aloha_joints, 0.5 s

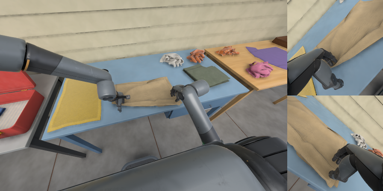R joints -12 23 2 131 19 -81 10, 460 -329 859, -1 0 -100, 100 0 -1, 32, tips 16 22 124, 26 71 125, 6 71 125, -15 71 121. L joints 115 41 -128 104 -98 33 -101, 482 42 863, -22 5 -97, -96 19 22, 59, tips 17 -10 124, 27 -86 125, 6 -84 125, -16 -83 121. Torso joints 641. Base. Head -14 52. Camera 124 -19 1389, 60 -15 -78, -25 -97 0
[2.011, 0.714, -2.235, 1.823, -1.704, 0.583, -1.769, 0.61, 0.017, -0.010, 0.124, 0.027, -0.086, 0.125, 0.006, -0.084, 0.125, -0.016, -0.083, 0.121, -0.208, 0.398, 0.033, 2.284, 0.331, -1.412, 0.182, 0.33, 0.016, 0.022, 0.124, 0.026, 0.071, 0.125, 0.006, 0.071, 0.125, -0.015, 0.071, 0.121, 0.641, 0.000, 0.000, 0.000, -0.250, 0.901]

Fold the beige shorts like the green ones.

[2.008, 0.697, -2.237, 1.815, -1.772, 0.572, -1.701, 0.45, 0.017, -0.017, 0.124, 0.027, -0.078, 0.125, 0.006, -0.074, 0.125, -0.015, -0.074, 0.121, -0.209, 0.396, 0.030, 2.275, 0.328, -1.403, 0.180, 0.33, 0.017, 0.023, 0.124, 0.026, 0.071, 0.125, 0.006, 0.071, 0.125, -0.015, 0.071, 0.121, 0.641, 0.000, 0.000, 0.000, -0.250, 0.901]
